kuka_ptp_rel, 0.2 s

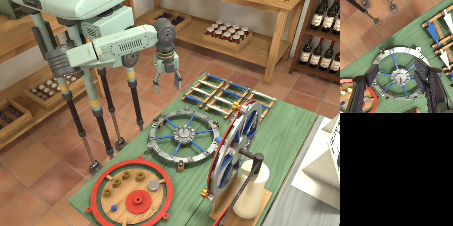R joints 87 112 -59 132 -54 96 -92, 511 -62 200, 0 -1 -100, 58 82 -1, 74. Torso joints 618. Base. Camera 1052 -776 907, -44 58 -69, 82 56 -5

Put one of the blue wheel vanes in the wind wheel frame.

PTP_REL {A1 -10.34, A2 -1.50, A3 -5.07, A4 2.69, A5 -4.24, A6 -3.39, A7 27.88}
GRIP(71.0)
SET_torso({t1 0.9})
